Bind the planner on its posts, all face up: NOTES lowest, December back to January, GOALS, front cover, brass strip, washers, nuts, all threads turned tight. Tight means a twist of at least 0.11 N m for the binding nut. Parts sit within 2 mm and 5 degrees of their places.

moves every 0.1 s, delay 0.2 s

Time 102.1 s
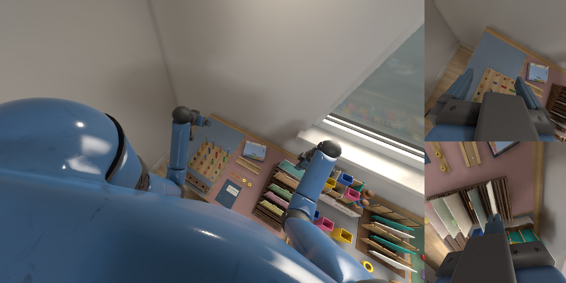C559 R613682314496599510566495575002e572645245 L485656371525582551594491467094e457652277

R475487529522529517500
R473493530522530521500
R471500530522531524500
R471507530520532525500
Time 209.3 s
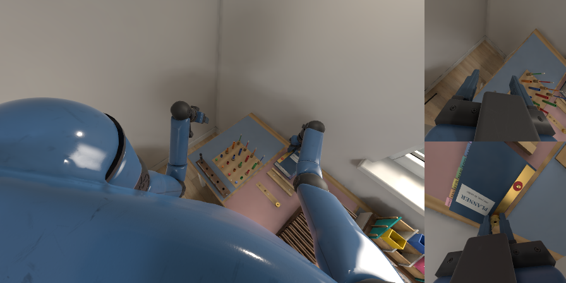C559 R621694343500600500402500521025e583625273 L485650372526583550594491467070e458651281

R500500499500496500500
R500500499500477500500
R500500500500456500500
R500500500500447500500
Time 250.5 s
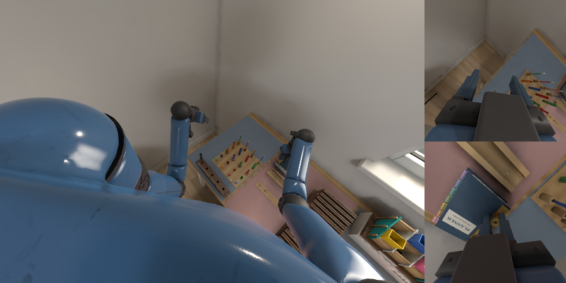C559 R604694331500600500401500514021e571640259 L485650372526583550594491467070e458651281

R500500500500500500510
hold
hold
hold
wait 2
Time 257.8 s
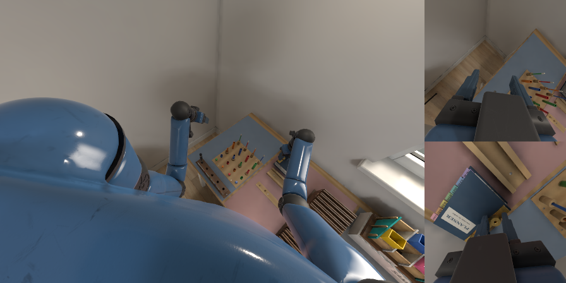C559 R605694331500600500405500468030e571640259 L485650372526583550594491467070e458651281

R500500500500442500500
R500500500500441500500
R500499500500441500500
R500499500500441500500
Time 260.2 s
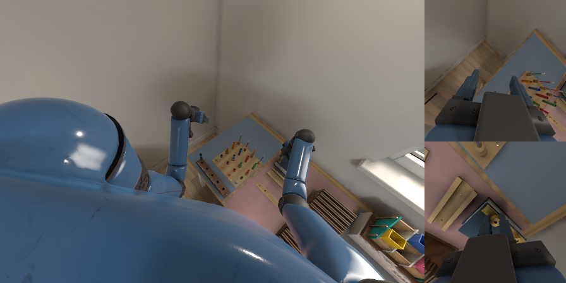C559 R604694331500600500495500600020e571640259 L485650372526583550594491467070e458651281

R500499500500524500500
R500499500500547500500
R500499500500557500500
R500499500500558500500
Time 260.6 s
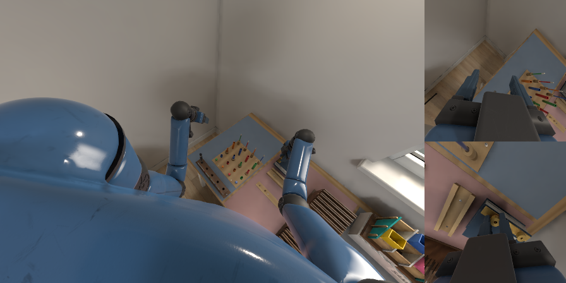C559 R604694331500600500531500595020e571640259 L485650372526583550594491467070e458651281

R500499500500559500500
R500499500500559500500
R500499500500559500500
R500499500500559500500
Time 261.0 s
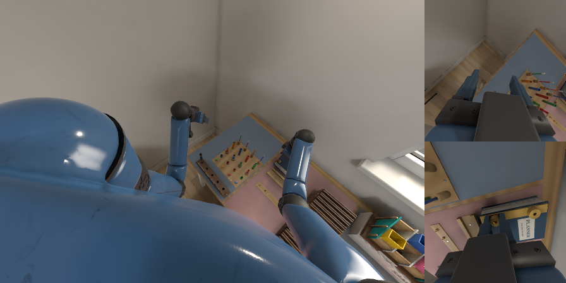C559 R604694331500600500597500525020e571640259 L485650372526583550594491467070e458651281

R500499500500559500500
R500499500500559500500
R500499500500559500500
R500499500500559500500
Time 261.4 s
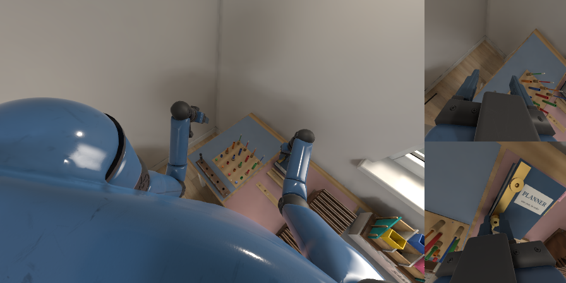C559 R604694331500600500586500449020e571640259 L485650372526583550594491467070e458651281

R500499500500559500500
R500499500500559500500
R500499500500559500500
R500499500500559500500
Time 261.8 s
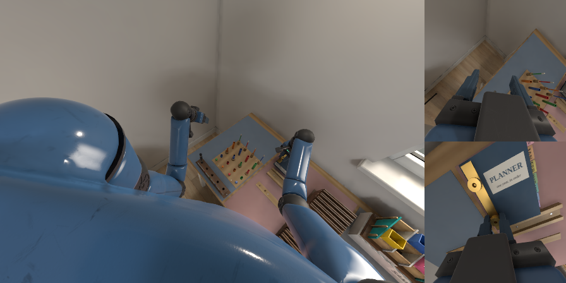C559 R604695331500600500515500401020e571640259 L485650372526583550594491467070e458651281

R500499500500558500500
R500499500501559500500
R500499500501559500500
R500499500500559500500
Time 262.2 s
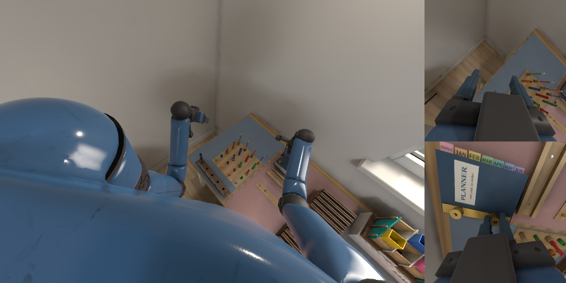C559 R604695331500600500432500427020e571640259 L485650372526583550594491467070e458651281

R500499500500559500500
R500499500500555500500
R500499500500534500500
R500499500500512500500
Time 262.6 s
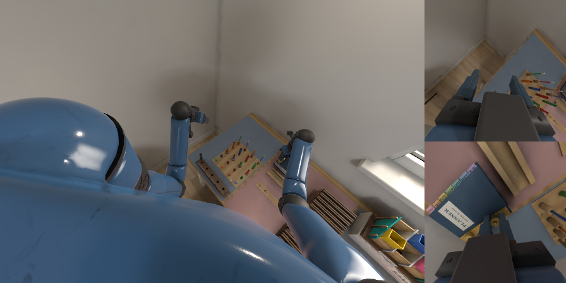C559 R604695331500600500401500511020e571640259 L485650372526583550594491467070e458651281

hold
hold
R500499500500500500510
hold
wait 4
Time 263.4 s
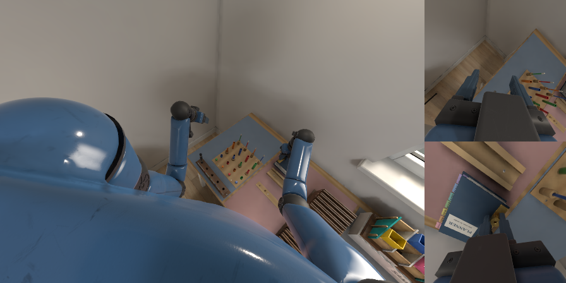C559 R604695331500600500401500516020e571640259 L485650372526583550594491467070e458651281

hold
hold
R500500499500496500500
R500500499500476500500
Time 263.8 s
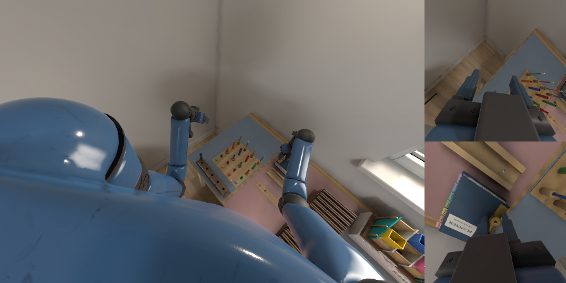C559 R605694331500600500401500516030e571640259 L485650372526583550594491467070e458651281

R500500500500454500500
R499500500500445500500
R499500500500443500500
R500500499500443500500
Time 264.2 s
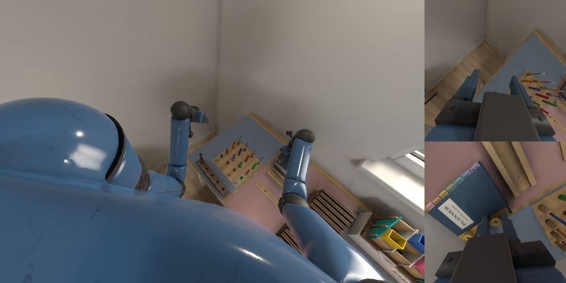C559 R604694331500600500409500460030e571640259 L485650372526583550594491467070e458651281

R500500500500444500500
R500500500500443500500
R500499500500443500500
R500499500500443500500
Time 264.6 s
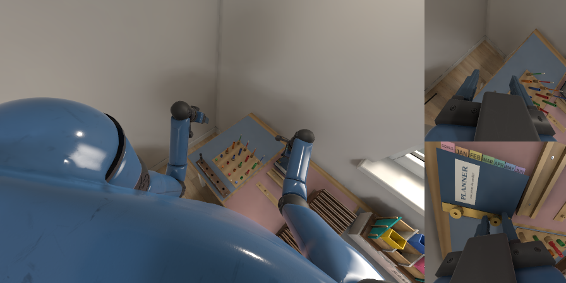C559 R604695331500600500472500404030e571640259 L485650372526583550594491467070e458651281

R500500500500443500500
R500500499500443500500
R500500499500443500500
R500500500500443500500
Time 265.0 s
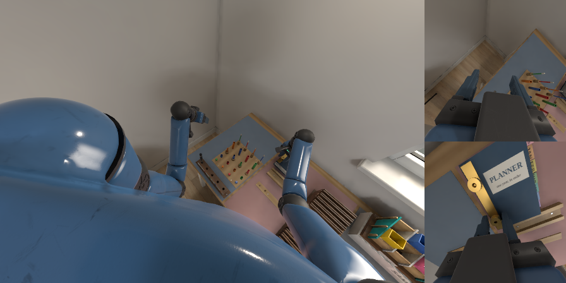C559 R604695331500600500555500416030e571640259 L485650372526583550594491467070e458651281

R500500500500443500500
R500499500500443500500
R500499500500444500500
R500499500500444500500
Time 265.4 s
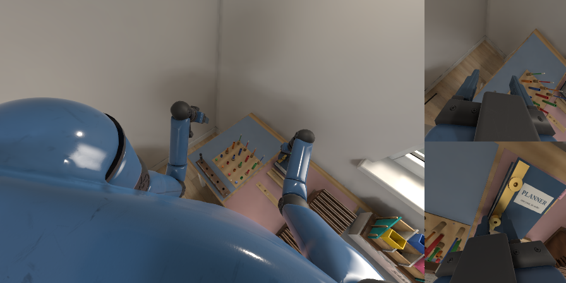C559 R604695331500600500599500488030e571640259 L485650372526583550594491467070e458651281

R500500500500443499500
R500500500500443499500
R500500500500443500500
R500500500500443500500
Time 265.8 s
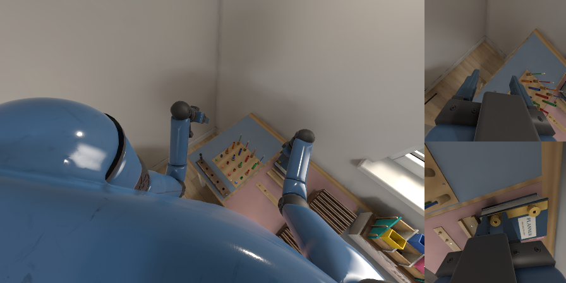C559 R604695331500600500574500567030e571640259 L485650372526583550594491467070e458651281

R500499500500443500500
R500499499500443500500
R500500500500443500500
R500500500500443500500
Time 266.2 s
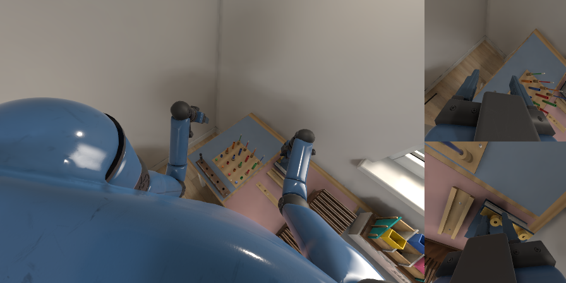C559 R605694331500600500497500600030e571640259 L485650372526583550594491467070e458651281

R500499500500447500481
R500499500500467500500
hold
hold
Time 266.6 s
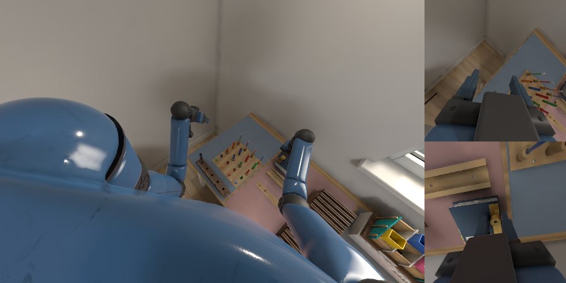C559 R605694331500600500432500573023e571640259 L485650372526583550594491467070e458651281

R499500499500504500500
R500500499500523500500
R500500499500545500500
R499500499500554500500
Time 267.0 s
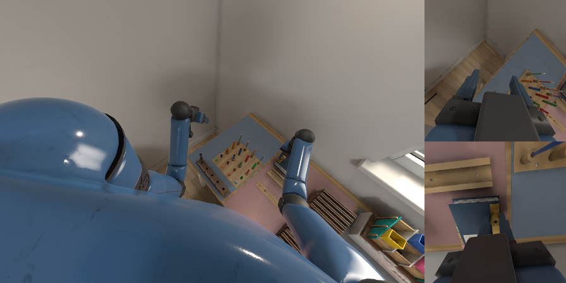C559 R605694331500600500451500587020e571640259 L485650372526583550594491467070e458651281

R499500500500555500500
R499500500500556500500
R499500500500556500500
R500500500500555500500
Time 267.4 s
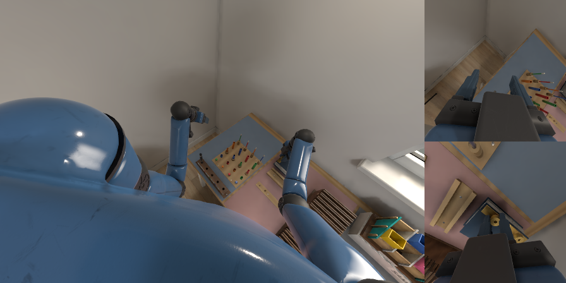C559 R604694331500600500533500595020e571640259 L485650372525583550594491467070e458651281

R500500500500555500500
R500500500500556500500
R500500500500556500500
R500500500500556500500
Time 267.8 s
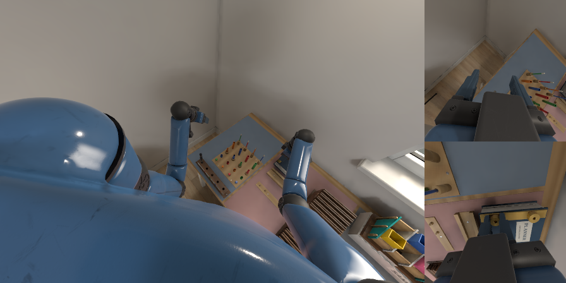C559 R605694331500600500588500548020e571640259 L485650372526583550594491467070e458651281

R500500500500556500500
R500500500500555500500
R500500500500555500500
R500500500500556500500
